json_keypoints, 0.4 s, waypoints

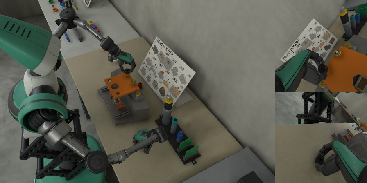R 464 -274 19, -1 1 -100, -64 77 1, 25, tips 15 27 124, 24 66 125, 7 68 125, -10 43 56, -22 42 51. L 498 132 226, 0 1 -100, -98 21 0, 26, tips 17 -26 124, 24 -67 125, 6 -68 125, -10 -40 58, -21 -40 53. Base. Camera 277 -881 1168, 18 65 -74, 96 -28 -1
{"right": {"points": [464.5, -274.9, 139.5, 478.2, -291.1, 19.3, 449.3, -256.7, 19.7], "thumb": [15.1, 26.9, 124.0], "index": [23.9, 66.0, 124.9], "middle": [7.0, 67.7, 124.7], "ring": [-10.4, 42.8, 55.6], "little": [-22.0, 41.5, 50.8]}, "left": {"points": [497.8, 130.2, 346.5, 475.2, 136.6, 226.6, 520.0, 126.9, 226.4], "thumb": [17.0, -26.4, 123.8], "index": [23.9, -66.5, 124.8], "middle": [5.6, -67.9, 125.3], "ring": [-9.6, -39.9, 58.2], "little": [-21.3, -40.1, 52.9]}, "base": [0.0, 0.0, 0.000]}

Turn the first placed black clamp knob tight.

{"right": {"points": [464.6, -275.2, 139.1, 473.5, -285.6, 19.0, 454.2, -262.7, 19.3], "thumb": [17.8, 59.9, 111.0], "index": [21.4, 50.2, 119.9], "middle": [5.1, 49.8, 117.0], "ring": [-10.6, 43.1, 55.2], "little": [-21.6, 41.5, 50.9]}, "left": {"points": [497.4, 132.0, 346.9, 490.2, 146.2, 227.0, 507.6, 120.3, 226.9], "thumb": [15.6, -43.2, 118.8], "index": [22.8, -58.4, 122.8], "middle": [5.6, -59.0, 122.3], "ring": [-9.9, -40.7, 57.6], "little": [-21.3, -41.3, 51.5]}, "base": [0.1, -0.1, 0.000]}
